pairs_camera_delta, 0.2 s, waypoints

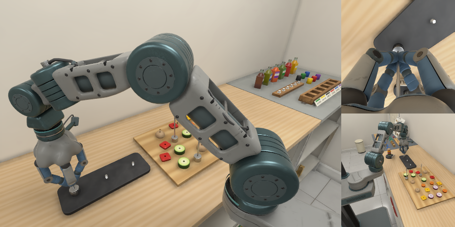R -284 186 546, 0 86 52, 65 39 -65, 0, tips 0 -9 157, 10 0 157, 0 8 157, -8 0 157. Base. Camera 516, -1 -86 -52

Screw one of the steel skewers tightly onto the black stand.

position x=+1 y=-1 z=+0 rotation rx=+0.3 ry=+23.9 rz=+14.2 thumb thumb_x=+0 thumb_y=+23 thumb_z=-15 index index_x=-33 index_y=+0 index_z=-25 middle middle_x=+0 middle_y=-30 middle_z=-23 ring ring_x=+30 ring_y=+0 ring_z=-23 | base forward=+0 left=+0 turn_left=+0.0
